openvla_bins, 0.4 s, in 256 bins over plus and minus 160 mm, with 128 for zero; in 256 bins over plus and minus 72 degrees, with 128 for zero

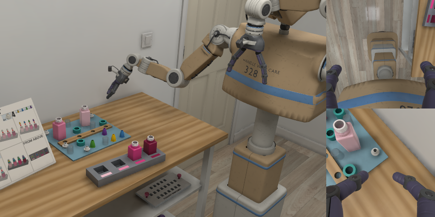R -288 -77 2015, -60 74 30, -9 -44 89, 39, tips 0 -28 146, 0 28 147. L 300 -123 1363, -7 90 44, -72 -35 61, 126, tips 0 75 146, 0 -74 147. Base. Camera 973, 7 -90 -44

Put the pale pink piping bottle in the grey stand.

128 128 128 128 128 128 80 128 128 128 128 128 128 128 128 128 128 128 128 255 128 128 128 128 128 128 166 128 128
